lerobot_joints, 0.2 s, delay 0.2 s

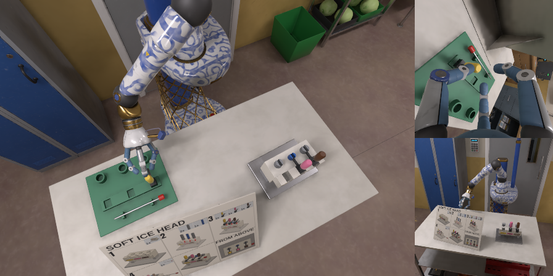R joints 14 45 -54 120 -60 -57 102, 450 -404 140, 71 -30 -64, 12 -84 53, 41, tips 0 -28 146, 25 15 146, -25 14 147. Torso joints 576. Base. Camera 747 -327 886, -34 20 -92, 54 84 -2
{"j1.pos": 13.9, "j2.pos": 45.2, "j3.pos": -53.7, "j4.pos": 120.4, "j5.pos": -59.7, "j6.pos": -57.4, "j7.pos": 101.6, "grip.pos": 29, "thumb_x.pos": 0.0, "thumb_y.pos": -28.5, "thumb_z.pos": 146.2, "index_x.pos": 24.8, "index_y.pos": 14.6, "index_z.pos": 146.3, "middle_x.pos": -25.0, "middle_y.pos": 14.3, "middle_z.pos": 146.6, "t1.pos": 576.2, "forward.pos": 0.0, "left.pos": 0.0, "turn_left.pos": 0.0}

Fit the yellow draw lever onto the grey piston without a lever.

{"j1.pos": 14.0, "j2.pos": 46.3, "j3.pos": -52.8, "j4.pos": 120.4, "j5.pos": -57.9, "j6.pos": -57.1, "j7.pos": 101.0, "grip.pos": 29, "thumb_x.pos": 0.0, "thumb_y.pos": -28.2, "thumb_z.pos": 146.1, "index_x.pos": 24.9, "index_y.pos": 14.7, "index_z.pos": 146.2, "middle_x.pos": -24.8, "middle_y.pos": 14.4, "middle_z.pos": 146.6, "t1.pos": 576.2, "forward.pos": 0.0, "left.pos": -0.1, "turn_left.pos": 0.0}
